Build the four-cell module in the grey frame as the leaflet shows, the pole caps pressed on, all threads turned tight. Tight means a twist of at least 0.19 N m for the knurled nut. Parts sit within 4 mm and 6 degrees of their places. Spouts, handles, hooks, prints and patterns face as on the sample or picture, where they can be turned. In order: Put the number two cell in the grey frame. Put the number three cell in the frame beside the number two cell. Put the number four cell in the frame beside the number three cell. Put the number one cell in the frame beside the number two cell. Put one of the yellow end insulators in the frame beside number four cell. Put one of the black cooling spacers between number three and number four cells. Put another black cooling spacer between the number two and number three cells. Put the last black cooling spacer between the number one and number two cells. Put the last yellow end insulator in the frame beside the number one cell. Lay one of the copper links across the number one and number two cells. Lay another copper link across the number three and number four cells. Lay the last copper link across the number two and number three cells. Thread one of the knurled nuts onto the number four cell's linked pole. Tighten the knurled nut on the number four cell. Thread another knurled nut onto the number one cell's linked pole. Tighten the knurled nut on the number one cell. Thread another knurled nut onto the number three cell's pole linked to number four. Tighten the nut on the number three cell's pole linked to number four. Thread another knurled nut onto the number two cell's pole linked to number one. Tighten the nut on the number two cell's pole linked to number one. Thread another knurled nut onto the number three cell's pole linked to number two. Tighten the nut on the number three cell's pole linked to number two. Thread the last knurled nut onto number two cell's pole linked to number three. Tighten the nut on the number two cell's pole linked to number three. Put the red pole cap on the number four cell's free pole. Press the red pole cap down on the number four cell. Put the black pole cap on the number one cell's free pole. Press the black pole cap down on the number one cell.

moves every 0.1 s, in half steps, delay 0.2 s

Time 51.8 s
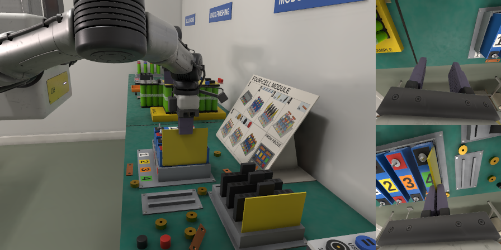C518 R500566428500600500520500402002e473497354 L482546525500600500495500400046e434499591

R500540500e507512507
R500536500
R500526500
R500518500500500500510
R500508500
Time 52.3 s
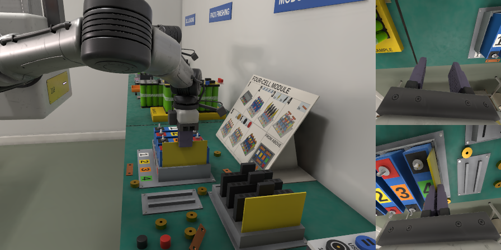C518 R500576428500600500520500402002e475501355 L482546526500600500495500400046e434499591

hold
hold
hold
R500500500
hold
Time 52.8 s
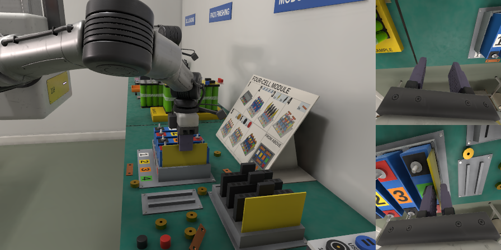C518 R500577428500600500520500402012e475501356 L482546525500600500495500400046e434499591

hold
R500484500
R500466500500500500516
R505452496
R513452492
R529466481
R545486467
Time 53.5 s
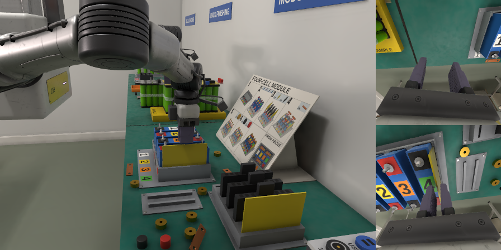C518 R501568427500600500520500402013e473498354 L482546525500600500495500400046e434499591

R565498452
R583504439e495508490
R591506433
R591504433
R581506438
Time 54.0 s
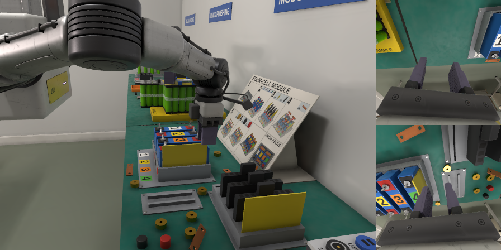C518 R519567413499600500520501402028e472500351 L482546525500600500495500400046e434499591

R569506449
R555506460498500499500
R544502469
R530502479e506502509
R518502488e505496508
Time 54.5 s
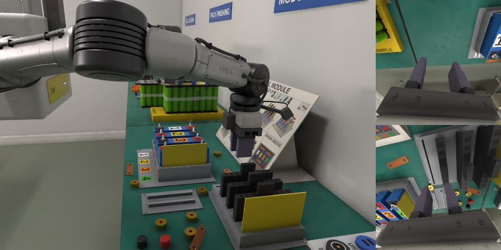C518 R537568400499600500520500402028e473504352 L482546526500600500495500400046e434499591

R508500495
hold
hold
hold
R501514498
R501528498
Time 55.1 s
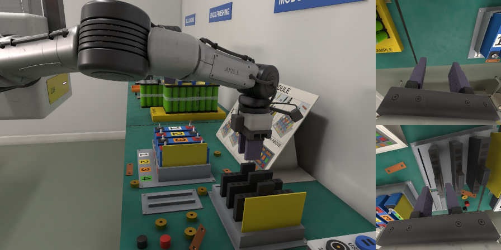C518 R539568399500600500520500402028e474503353 L482546525500600500495500400046e434499591

R500534500
R500534500
R500526500
R500516500
R500508500
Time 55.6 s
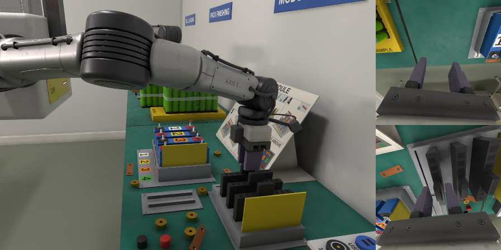C518 R539576398500600500520500402028e475507354 L482546526500600500495500400046e434499591

hold
hold
R500500500500500500478
hold
hold
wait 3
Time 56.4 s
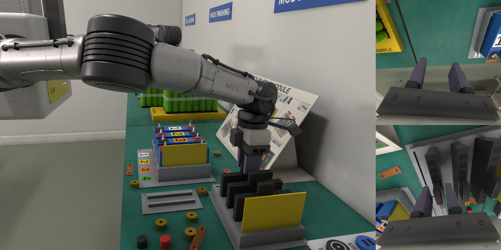C518 R539577398500600500520500402015e475508354 L482546526500600500495500400046e434499591

hold
hold
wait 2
R500484500
R500470500
R500460500
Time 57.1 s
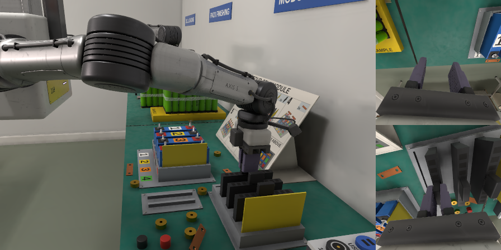C518 R539575399500600500520500402011e475507354 L482546526500600500495500400046e434499591

R499458502
R493450507e494470498
R481444518
R458436542
R438436562
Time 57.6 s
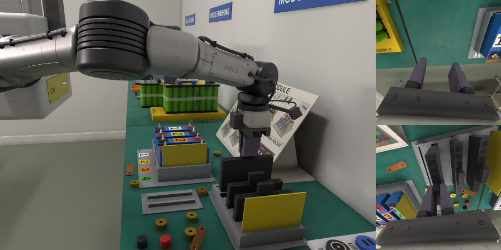C518 R537564400500600500520500402011e473501353 L482546526500600500495500400046e434499591

R425442575
R416450581e495460511
R414452585e496456517
R416452584e501460524
R421460577e505466529
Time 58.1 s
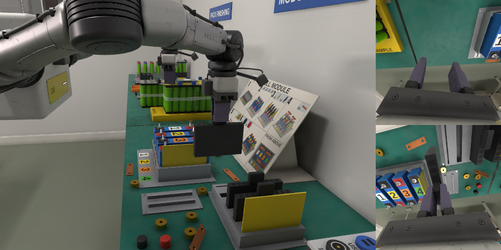C518 R517548420500600500520500402011e471490354 L482546526500600500495500400046e434499591

R427470572e506470530
R439492560e509482530
R452516548e511494527
R469536530
R482546517
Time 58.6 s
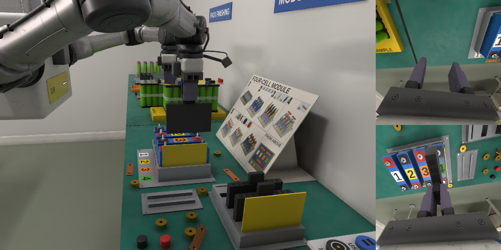C518 R500544437500600500520500402011e473484362 L482546526500600500495500400046e434499591

R492540509
R498524503
R500510500
hold
hold
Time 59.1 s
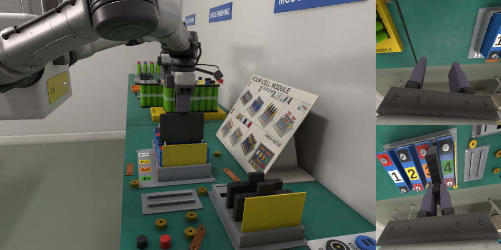C518 R497552440500600500520500402011e475488363 L482546526500600500495500400046e434499591

R503506499
R503514499
R500522500
R500528500
R500540500
R500548500e508518505
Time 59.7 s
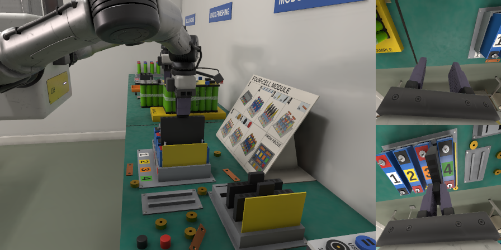C518 R498556440500600500520500402011e476490364 L482546526500600500495500400046e434499591

R498544499e507514504
R500536500
R500536500
R500540500
R500542500
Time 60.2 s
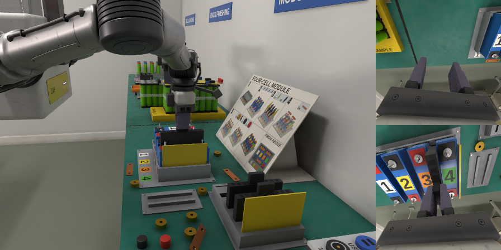C518 R498567440500600500520500402011e478495365 L482546525500600500495500400046e434499591

R500540500
R500530500
R500518500500500500511
R500508500
hold
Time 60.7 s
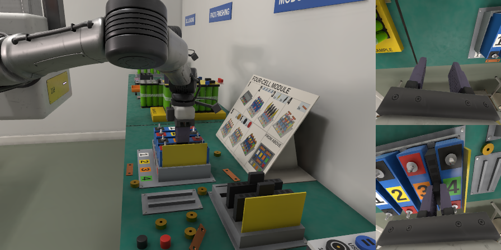C518 R497577440500600500520500402011e480500366 L482546526500600500495500400046e434499591

hold
hold
hold
hold
hold
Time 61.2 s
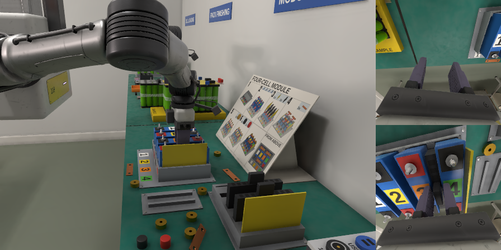C518 R497577440500600500520500402022e480500366 L482546526500600500495500400046e434499591

hold
hold
hold
hold
hold
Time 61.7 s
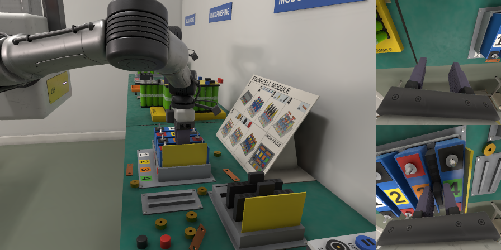C518 R497577440500600500520500402022e480500366 L482546526500600500495500400046e434499591

hold
R500482500
R501462498500500500506e493478496
R506450494e489470491
R512452486e487474484
R527468470e484488473
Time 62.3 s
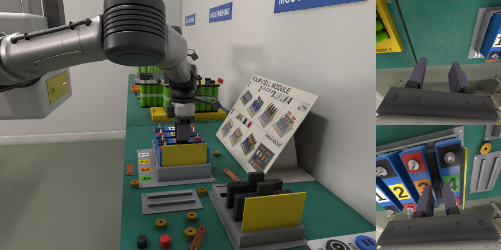C518 R498571439500600500520500402026e479496365 L482546526500600500495500400046e434499591

R543488449e482500465
R561500428
R574502412
R581504402
R582504403e481516464
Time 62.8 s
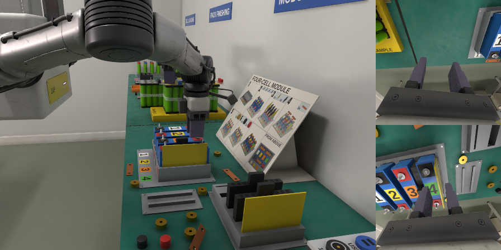C518 R511567424499600500520500402028e474497355 L482546526500600500495500400046e434499591

R582506403e486512474
R579504408e492514483
R572504416e497514491
R563504426e499516494
R549504439e501514498
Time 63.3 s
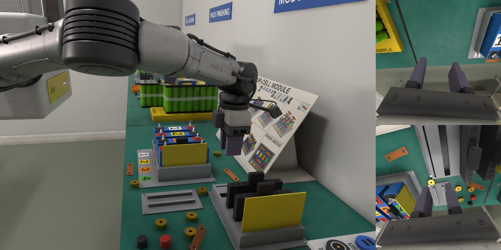C518 R532568399499600500520500402028e471501349 L483546525500600500495500400046e434499591

R540502454e502506504
R527502470
R516500482
hold
R503500499
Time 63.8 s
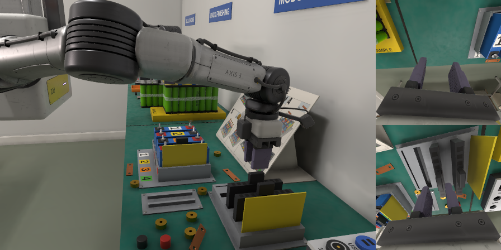C518 R541568387499600500520500402028e471504349 L482546525500600500495500400046e434499591

hold
hold
R499514502
R499528502
R499534502
R502532501
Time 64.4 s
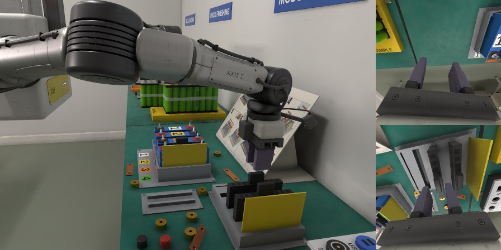C518 R542570387500600500520500402028e472505349 L483546525500600500495500400046e434500591

R502526501501500498500
R500516500
R498508499
hold
hold
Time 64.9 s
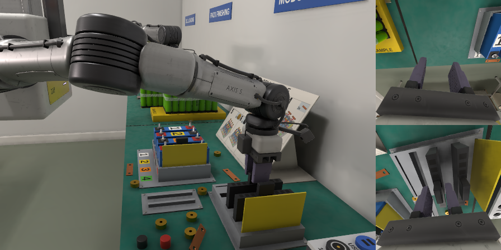C518 R542577387500600500520500402028e472508350 L482546526500600500495500400046e434499591

R502500501500500500478
hold
R500500500
hold
hold
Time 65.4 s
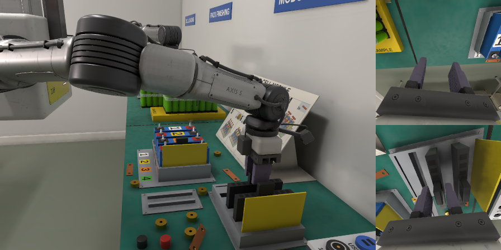C518 R542577387500600500520500402020e472508350 L482546526500600500495500400046e434500591

hold
hold
hold
R500484500
R500470500
R500462500
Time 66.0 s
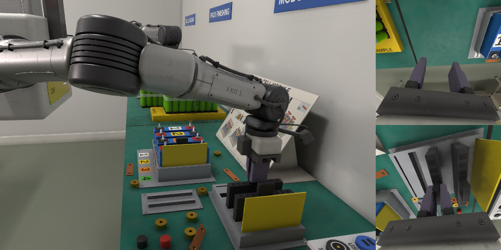C518 R541576387500600500520500402011e472508350 L482546526500600500495500400046e434500591

R500458500e497474501
R498450503
R492442512
R476438532
R458436556
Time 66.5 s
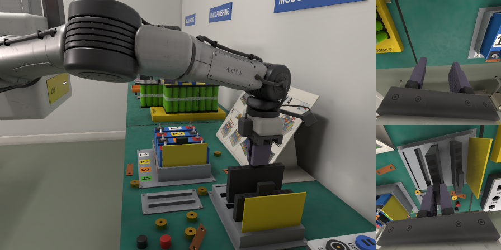C518 R541564388500600500520500402011e471502349 L483546526500600500495500400046e434499591

R444448578
R435460592e500464514
R431466598e505464522
R430468600e507468526
R430470600e511470534
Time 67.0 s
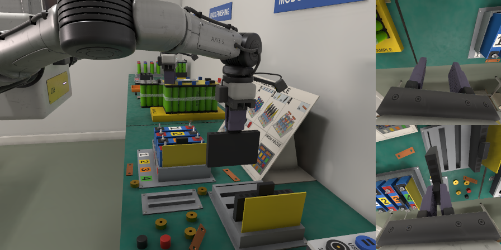C518 R526550409501600500520500402011e470492351 L482546526500600500495500400046e434499591

R430470600e513468542
R430470600e514468548
R431472598e515468553
R434476593e517470559
R440488585e515476558
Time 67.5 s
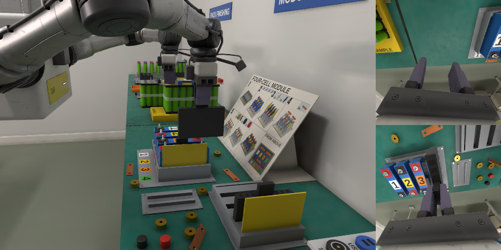C518 R507542436501600500520500402011e473484362 L482546525500600500495500400046e434499591

R450508570e517490551
R461528553e516500544
R475542534
R488548518
R496538507
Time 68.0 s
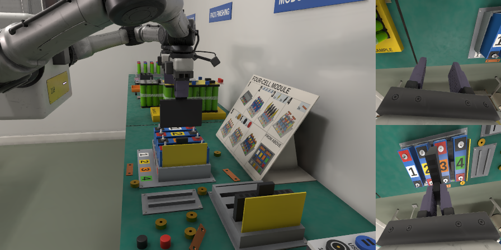C518 R495546453501600500520500402011e477482375 L482546526500600500495500400046e434499591

R499522502
R500510500
hold
hold
hold
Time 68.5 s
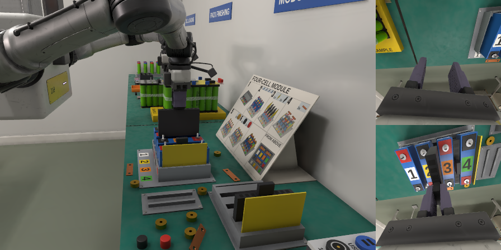C518 R494552454500600500520500402011e479485376 L482546526500600500495500400046e434499591

R502506501
R502514501
R502522501
R500528500
R500540500
R500548500e509518508
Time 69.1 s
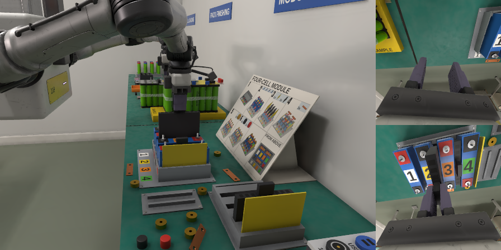C518 R495557454500600500520500402011e480487377 L482546526500600500495500400046e434499591

R500546500
R500538500
R500536500
R500540500
R500542500
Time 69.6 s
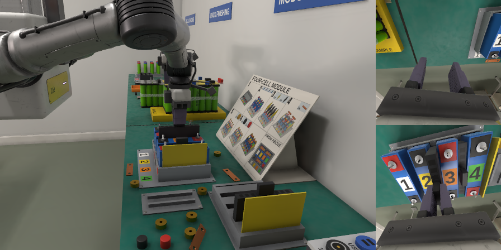C518 R495568454500600500520500402011e483492379 L482546525500600500495500400046e434499591

R500540500
R500528500
R500518500500500500511
R500508500
hold
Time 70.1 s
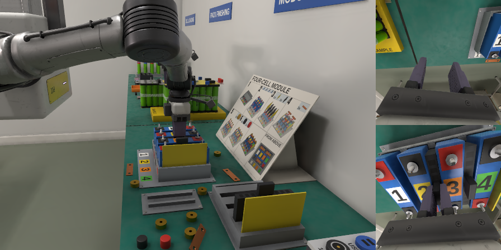C518 R495577454500600500520500402011e484498380 L482546525500600500495500400046e434499591

hold
hold
hold
hold
hold
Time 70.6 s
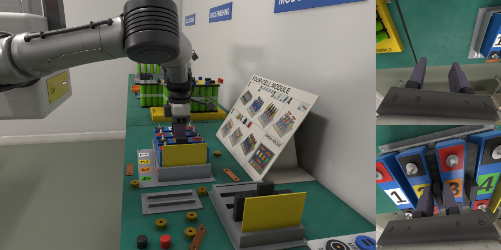C518 R495577454500600500520500402022e484498380 L482546526500600500495500400046e434499591

R500482500e496484499
R501464498500500500506e492472497
R504452493
R509452487
R521468468
R534486448
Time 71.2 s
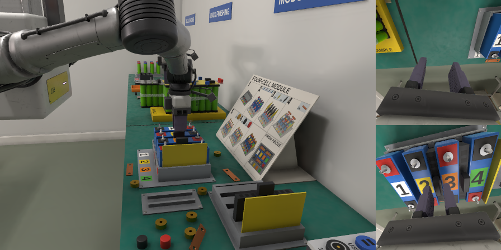C518 R496568453500600500520500402023e482492377 L483546526500600500495500400046e434499591

R548498424
R559502407e476510431
R565504397e473512432
R568502396e472514436
R566504395e473518442
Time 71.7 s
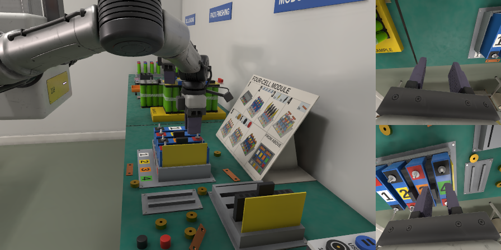C518 R509567432500600501520500402028e476494361 L482546525500600500495500400046e434499591

R566504395e475518450
R566504395e479518460
R567502398e484516470
R567502398e488514478
R565502401
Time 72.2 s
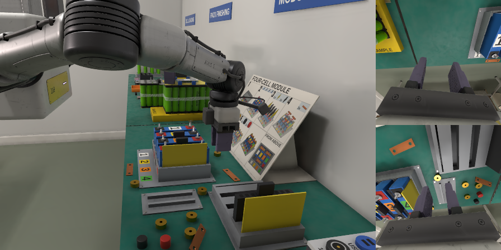C518 R527568403500600501520501402028e470499349 L482546525500600500495500400046e434499591

R556502410
R549502422
R541502438
R531502453
R521502471
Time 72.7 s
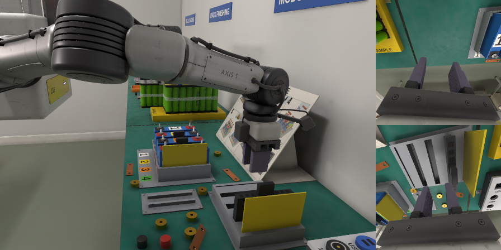C518 R541568380500600501520501402028e469504346 L482546525500600500495500400046e434499591

R514502483
R505500492
hold
hold
hold
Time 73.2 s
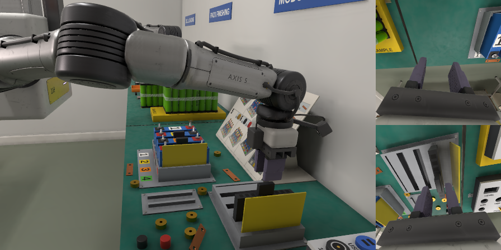C518 R544568375500600500520500402028e469505346 L482546526500600500495500400046e434499591

R500514500e504496505
R501528498e506502506
R501534498e507514504
R500534500
R500526500
R500516500
